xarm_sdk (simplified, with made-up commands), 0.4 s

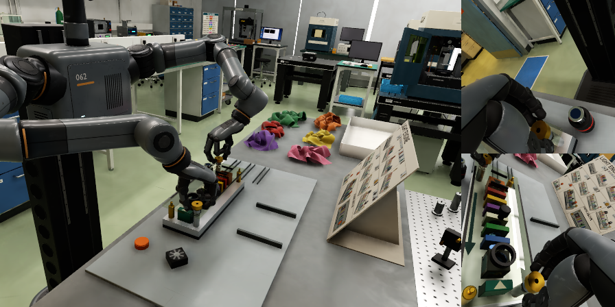R 540 -109 108, 0 -2 -100, 55 84 -1, 29, tips 17 23 123, 26 69 125, 6 69 124, -13 41 67. L 453 168 108, 0 1 -100, 58 81 0, 28, tips 17 -24 124, 26 -69 125, 6 -69 125, -13 -40 66. Base. Camera 888 -692 545, -38 83 -40, 89 44 7
right.set_servo_cartesian([540.1, -108.6, 107.7, -179.3, 0.5, 146.7])
right.set_gripper_position(261)
right.move_thumb(16.9, 23.3, 123.2)
right.move_index(25.5, 69.3, 124.7)
right.move_middle(5.6, 69.2, 124.4)
right.move_ring(-13.1, 40.5, 66.5)
left.set_servo_cartesian([452.7, 168.1, 108.3, 179.8, -0.2, 144.4])
left.set_gripper_position(252)
left.move_thumb(16.9, -24.4, 123.9)
left.move_index(25.6, -69.4, 124.7)
left.move_middle(5.6, -69.3, 124.8)
left.move_ring(-13.1, -40.2, 66.2)
base.move(0.0, 0.0, 0.0)

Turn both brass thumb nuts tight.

right.set_servo_cartesian([540.9, -106.7, 109.7, -180.0, 0.2, 169.7])
right.set_gripper_position(163)
right.move_thumb(16.9, 27.3, 123.2)
right.move_index(24.4, 61.2, 124.8)
right.move_middle(5.6, 62.2, 124.4)
right.move_ring(-13.2, 40.5, 66.7)
left.set_servo_cartesian([451.1, 167.0, 109.2, 180.0, -0.1, 166.9])
left.set_gripper_position(64)
left.move_thumb(16.8, -25.7, 123.9)
left.move_index(24.3, -62.0, 124.8)
left.move_middle(5.6, -64.2, 124.9)
left.move_ring(-13.2, -40.2, 66.3)
